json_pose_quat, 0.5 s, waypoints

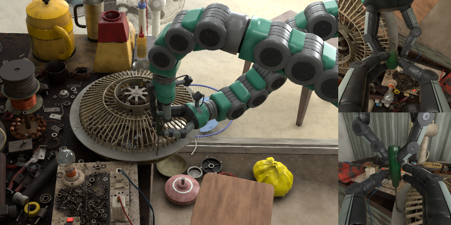R 786 243 179, 64 77 3, 76 -64 3, 31, tips 0 -24 146, 12 23 147, -12 24 147. L 787 250 221, 6 -3 -100, -66 75 -6, 11, tips 0 13 144, 12 -16 146, -12 -14 145. Camera 435 1195 1163, 24 -70 -67, -94 -35 3
{"right": {"position": [0.786, 0.243, 0.179], "rotation": [0.293, -0.626, -0.304, -0.656], "gripper": 0.031, "thumb": [0.000, -0.024, 0.146], "index": [0.012, 0.023, 0.147], "middle": [-0.012, 0.024, 0.147]}, "left": {"position": [0.787, 0.250, 0.221], "rotation": [0.024, -0.353, 0.935, -0.023], "gripper": 0.011, "thumb": [0.000, 0.013, 0.144], "index": [0.012, -0.016, 0.146], "middle": [-0.012, -0.014, 0.145]}}

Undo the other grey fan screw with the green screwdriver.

{"right": {"position": [0.787, 0.243, 0.180]}, "left": {"position": [0.785, 0.246, 0.221], "rotation": [0.024, -0.806, 0.590, -0.028], "gripper": 0.000, "thumb": [0.000, -0.011, 0.131], "index": [0.012, 0.006, 0.136], "middle": [-0.012, 0.004, 0.138]}}
